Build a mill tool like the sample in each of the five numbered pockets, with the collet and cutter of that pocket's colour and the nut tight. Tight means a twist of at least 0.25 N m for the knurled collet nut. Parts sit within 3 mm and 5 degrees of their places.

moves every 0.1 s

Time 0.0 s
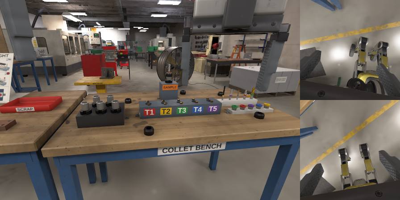C520 R530514312500600500596500471110e565474251 L445502303500600500596500471110e404477252 E517520

hold
R500499500 L500499500
R500495500e500495500 L500495500e500495500
R500490500e500489500 L500490500e500489500
R500485500e500484500 L500485500e500485500
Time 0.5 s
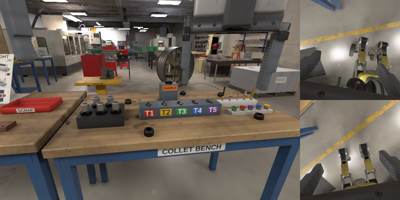C520 R530513312500600500596500471110e565474251 L445501303500600500596500471110e404477252 E517520

R500482500e500482500 L500481500e500482500
R500477500e499480500 L500477500e501479500
R500475500e499479501 L500475500e502478500
R500476500e499479500 L500476500e501478500
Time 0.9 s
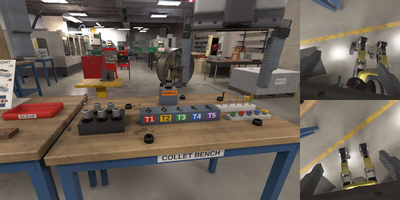C520 R530512312500600500596500471110e565474251 L445500303500600500596500471110e405476252 E517520

R500479500e500479500 L500479500e500479500
R500480500e500479500 L500480500e500480500
R500479500e500480500 L500480500e500480500
R500480500e500480500 L500480500e500480500
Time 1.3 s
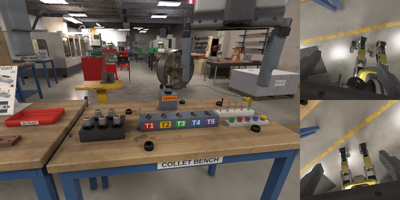C520 R530512312500600500596500471110e565474251 L445500303500600500596500471110e405476252 E517520

R500480500e500480500 L500480500e500480500
R500481500e501480500 L500480500e500480500
R500480500e500480500 L500480500e500480500
R500480500e500480500 L500480500e500480500
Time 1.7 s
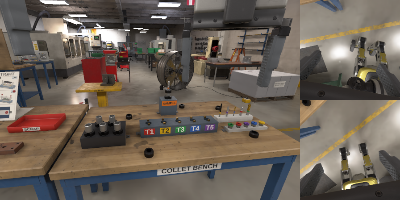C520 R530512312500600500596500471110e565473251 L445500303500600500596500471110e405475252 E517520

R500479500e500480500 L500479500e500480500
R500480500e500480500 L500480500e500480500
R500480500e500480500 L500481500e500480500
R500482500e500480500 L500482500e499480500
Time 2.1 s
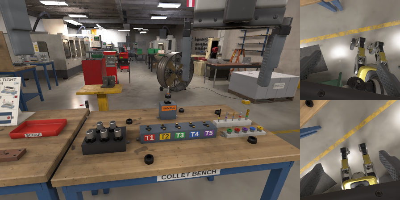C520 R530512312500600500596500471110e565474251 L445500303500600500596500471110e405476252 E517520

R500480500e500480500 L500480500e500480500
R500480500e500480500 L500479500e500480500
R500481500e500480500 L500481500e500480500
R500480500e500480500 L500481500e500480500
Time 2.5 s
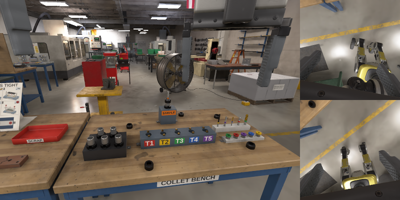C520 R530512312500600500596500471110e565474251 L445500303500600500596500471110e405476252 E517520

R500479500e500480500 L500480500e500480500
R500480500e500480500 L500480500e500480500
R500483500e501480500 L500482500e499480500
R500486500e502480500 L500485500e498481500
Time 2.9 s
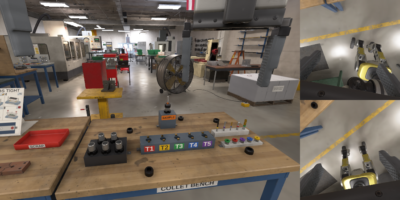C520 R530512312500600500596500471110e565474251 L445500303500600500596500471110e405476252 E517520

R500490500e502484500 L500490500e497486500
R500495500e501492500 L500495500e499493500
hold
hold
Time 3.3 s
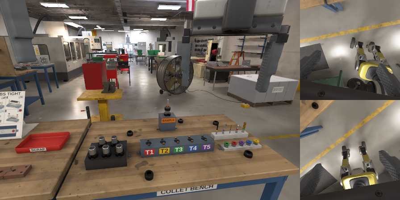C520 R530514312500600500596500471110e566474251 L445502303500600500596500471110e404477252 E517520

hold
hold
R500499500 B504500496
B513500486
B526499472
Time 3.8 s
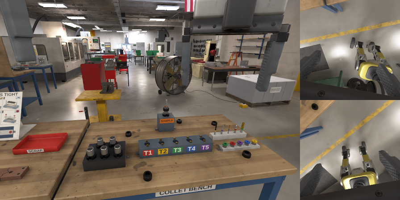C520 R530514312500600500596500471110e566474251 L445502303500600500596500471110e405477252 E517520

B539499458
L503501504 B549498447
R502501502 B557497440
B561496435
